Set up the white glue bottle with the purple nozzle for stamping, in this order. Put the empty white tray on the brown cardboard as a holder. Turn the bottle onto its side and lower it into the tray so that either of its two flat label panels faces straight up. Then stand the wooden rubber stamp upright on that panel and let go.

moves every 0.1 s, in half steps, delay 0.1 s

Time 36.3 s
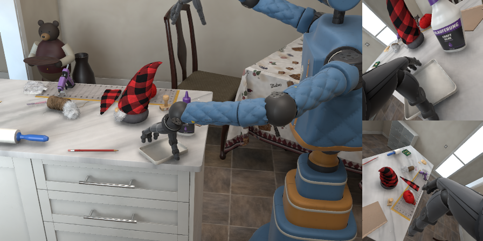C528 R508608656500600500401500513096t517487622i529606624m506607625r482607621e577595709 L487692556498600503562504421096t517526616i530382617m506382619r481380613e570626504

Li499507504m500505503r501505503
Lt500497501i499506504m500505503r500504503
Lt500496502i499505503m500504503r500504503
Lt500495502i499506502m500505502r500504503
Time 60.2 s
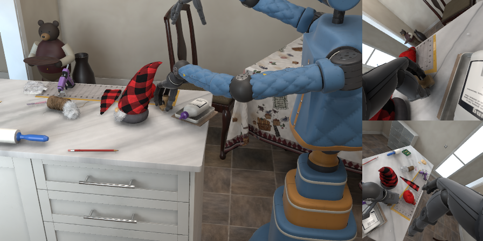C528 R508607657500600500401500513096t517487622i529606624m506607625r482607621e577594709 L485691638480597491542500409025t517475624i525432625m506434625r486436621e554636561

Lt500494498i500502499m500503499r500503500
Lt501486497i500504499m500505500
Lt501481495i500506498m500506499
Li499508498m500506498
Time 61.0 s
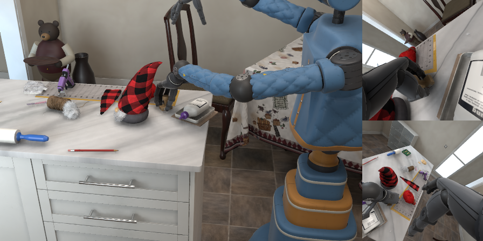C528 R508607657500600500401500513096t517487622i529606624m506607625r482607621e577594709 L485691637480597491542500409023t517473623i525433625m506434625r486439621e554636561

L504478499
L504454499500498500500
L507426497
L515412495500494500500e491454486
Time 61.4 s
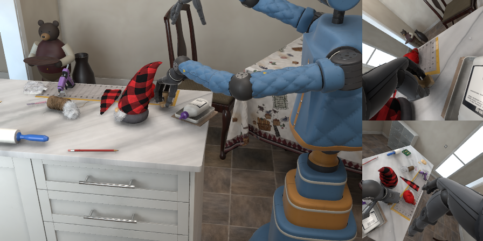C528 R508608657500600500401500513096t517487622i529606624m506607625r482607621e577594709 L486685637480597490543500410023t517473623i525433625m506433625r486439621e553634560

L538424488500482500500
L562448481500470500500
L573470475500464500500
L573478475500464500500
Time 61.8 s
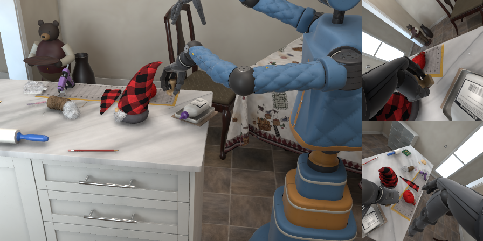C528 R508607657500600500401500513096t517487622i529606624m506607625r482607621e577594709 L495671634481597488557501418023t517473623i525433625m506433625r486439621e552625552

L575486476500464498500
L575486478500464498500e502490482
L571494477498466500500m500508497e500490490
L562506479498468500500
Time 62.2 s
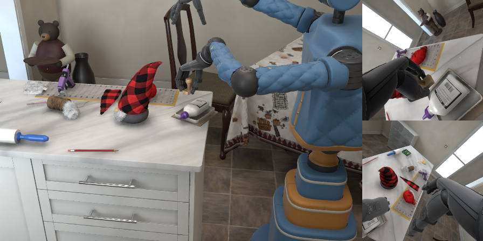C528 R508607656500600500401500513096t517487622i529606624m506607625r482607621e577594709 L511668629485597484577501436023t517473623i525433625m506433625r486439621e552623544

L539524488498480498500
L515532497
L506524499
hold
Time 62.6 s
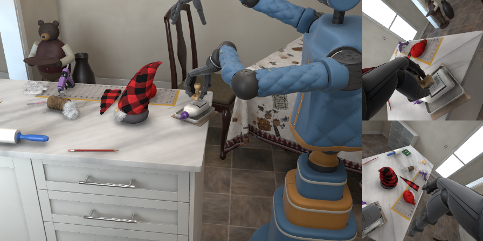C528 R508607656500600500401500513096t517487622i529606624m506607625r482607621e577594709 L518673627488597481584500445023t517473623i525433625m506434625r486439621e552625544

hold
hold
L502508500
L502516500502502500500
L504520501
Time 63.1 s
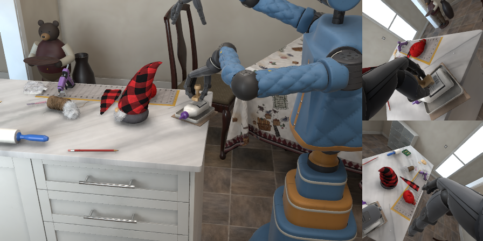C528 R508607656500600500401500513096t517487622i529606624m506607625r482607621e577594709 L518674627488597481584500445023t517473623i525433625m506434625r486439621e552626544

L502516498502502502500
L502508498
hold
hold
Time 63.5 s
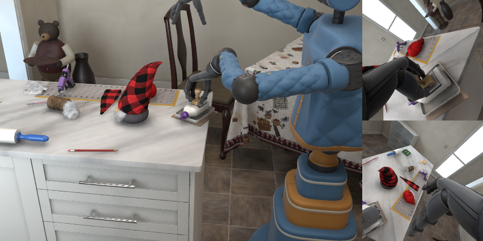C528 R508607656500600500401500513096t517487622i529606624m506607625r482607621e577594709 L518678627487598483583501444023t517473623i525433625m506434625r486439621e553629543

Lt501492499i500504499m500504499
Lt501500500i500501500m500501500
Lt500501500i500499500m500499500r500499500
Lt500501500i500498500m500498500r500498500
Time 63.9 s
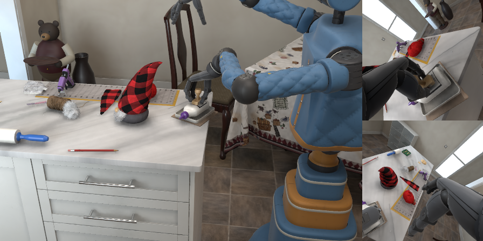C528 R508607657500600500401500513096t517487622i529606624m506607625r482607621e577594709 L518678627486598483583501444024t517474624i525433625m506434625r486439621e553629543

Lt500501500i500497500m500497500r500497500
Lt500502500i500497500m500497500r500496500
L502498500t500508500i501492500m500492500r499489500
Lt500510500i501491500m500490500r499489500
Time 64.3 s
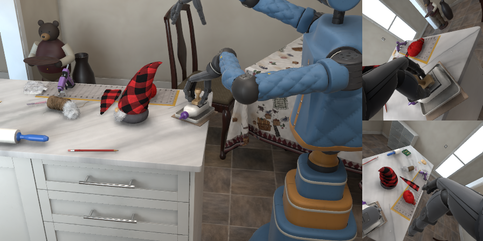C528 R508608656500600500401500513096t517487622i529606624m506607625r482607621e577594709 L518678627487598482583501444029t517476624i526430625m506431625r486436621e553629543

Lr499488500
Lr499492500
hold
hold
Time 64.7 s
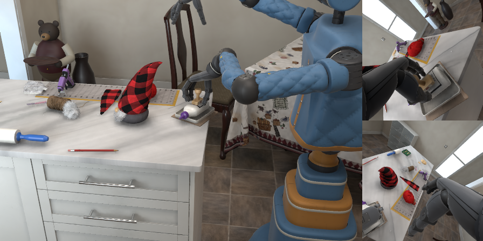C528 R508607656500600500401500513096t517487622i529606624m506607625r482607621e577594709 L518678627487598482583501444048t517485624i526421625m506421625r485422621e553629543

hold
hold
L502478498
L502456498
L502430498e497462503
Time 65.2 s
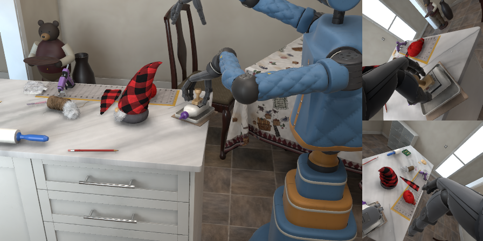C528 R508608656500600500401500513096t517487622i529606624m506607625r482607621e577594709 L518677627487598483583501444048t517486624i526421625m506421625r485421621e553628543

L503414497e498450502
L512408482e501450488
L525416463e505456470
L538434441
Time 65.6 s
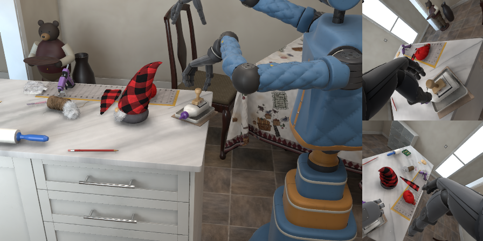C528 R508607657500600500401500513096t517487622i529606624m506607625r482607621e577594709 L519660626486598483583502444048t517486624i526421625m506421625r485421621e553618541

L546454424
L549466419
L547470427
L537476445
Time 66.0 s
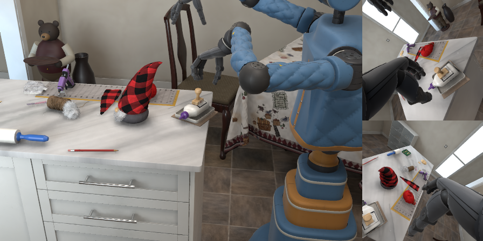C528 R508607656500600500401500513096t517487622i529606624m506607625r482607621e577594709 L527649611486598483583502444049t517486624i526421625m506421625r485421621e556613527

L525484463
L512492482
hold
L502498500
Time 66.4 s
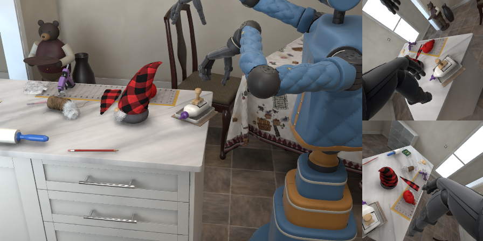C528 R508607656500600500401500513096t517487622i529606624m506607625r482607621e577594709 L533646602486598483583502444049t517486624i526421625m506421625r485421621e560612519

hold
hold
hold
hold
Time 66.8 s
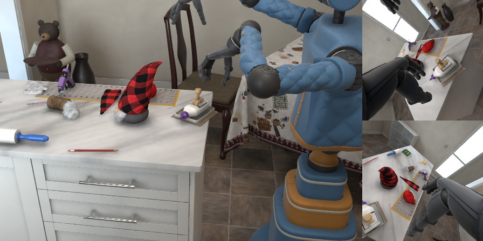C528 R508607656500600500401500513096t517487622i529606624m506607625r482607621e577594709 L533646602487598483583501444049t517486624i526421625m506421625r485421621e560612519

hold
hold
hold
hold
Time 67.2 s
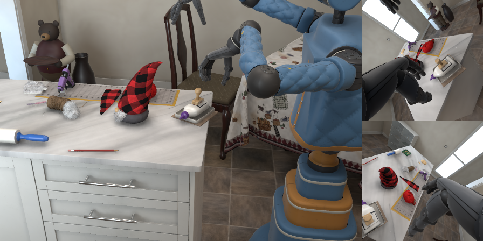C528 R508607656500600500401500513096t517487622i529606624m506607625r482607621e577594709 L533646602487598483583501444049t517486624i526421625m506421625r485421621e560612519

done
